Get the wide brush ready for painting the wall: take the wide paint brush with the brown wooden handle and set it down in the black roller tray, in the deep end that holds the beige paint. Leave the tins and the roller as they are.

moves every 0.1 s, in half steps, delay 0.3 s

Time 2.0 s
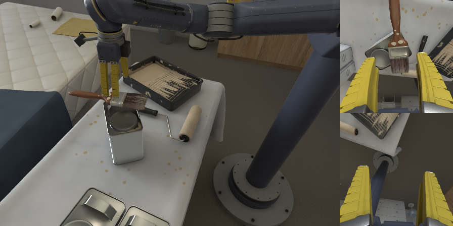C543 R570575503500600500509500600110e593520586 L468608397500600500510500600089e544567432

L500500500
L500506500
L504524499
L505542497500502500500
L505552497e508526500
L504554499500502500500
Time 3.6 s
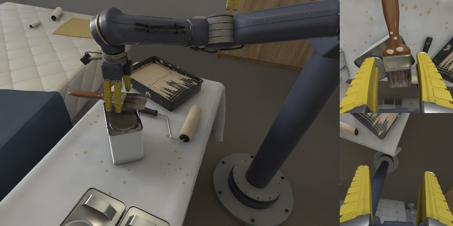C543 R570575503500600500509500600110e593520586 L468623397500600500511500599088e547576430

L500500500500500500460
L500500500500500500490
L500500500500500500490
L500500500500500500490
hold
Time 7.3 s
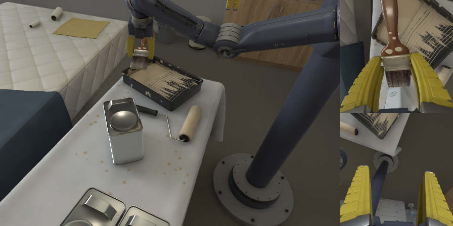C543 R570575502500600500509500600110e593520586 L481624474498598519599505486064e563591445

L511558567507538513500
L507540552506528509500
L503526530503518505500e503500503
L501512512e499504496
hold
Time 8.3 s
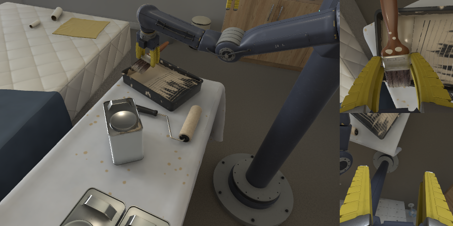C543 R570575503500600500509500600110e594520586 L484642495497597526583517447064e565594447

L498556499
L500556498500498502500
L500546500
L500532500
L500524500
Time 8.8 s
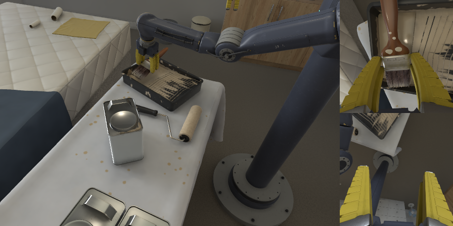C543 R570575503500600500509500600110e593520586 L484653495497597526584517448064e565594447

L500518500
hold
hold
L502508500502500500512
hold
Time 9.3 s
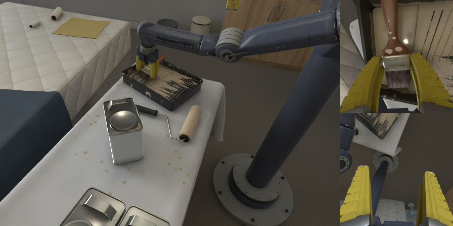C543 R570575502500600500509500600110e593520586 L484659495496597526584517448064e565594447

hold
hold
hold
hold
L500498500
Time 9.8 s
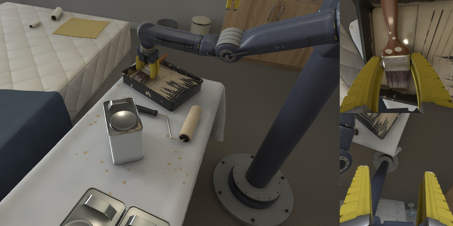C543 R570575503500600500509500600110e593520586 L484660495497596526583517448077e565594447

L500482500
L500460498
L501438496e504506499
L503426495500500500533e501504496
L510412489e500508494
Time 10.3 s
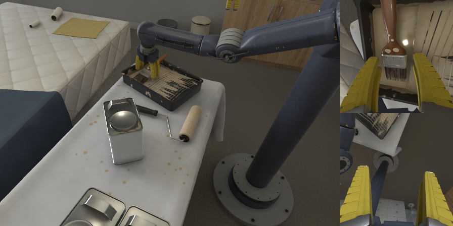C543 R570575503500600500509500600110e594520586 L484655495496596527584518448077e566595447

L518402483500500498500e501510489
L526402479e497512480
L528408479
L524428482
L517450485
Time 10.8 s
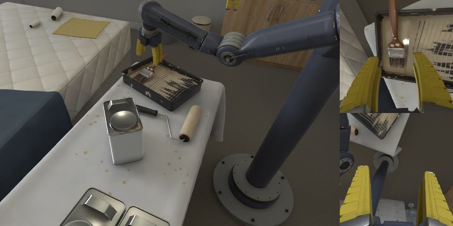C543 R570575503500600500509500600110e594520586 L488632492496596527584518448088e567598445

L510474491
L503490495
hold
hold
hold
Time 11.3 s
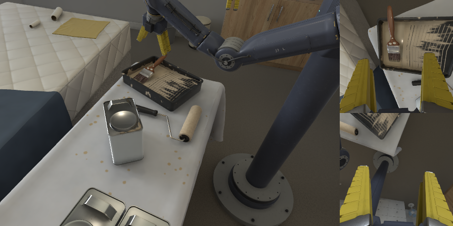C543 R570575503500600500509500600110e594520586 L492621489496596526584517448110e565600440

hold
hold
hold
hold
hold
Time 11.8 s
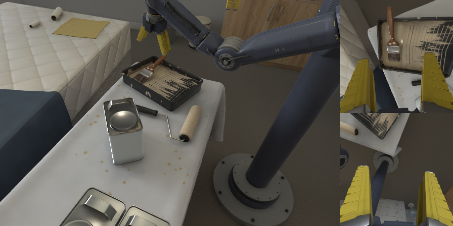C543 R570575503500600500509500600110e593520586 L492621489497596526584517448110e565599440

hold
hold
hold
hold
hold
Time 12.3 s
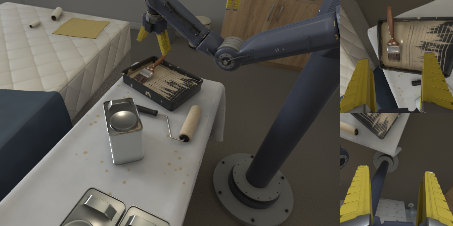C543 R570575502500600500509500600110e593520586 L492621489497596526584517448110e565599440

hold
hold
hold
hold
hold
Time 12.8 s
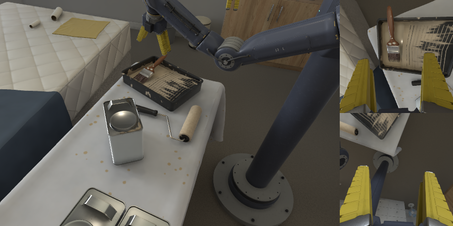C543 R570575502500600500509500600110e593520586 L492621489497596526584517448110e565599440

done
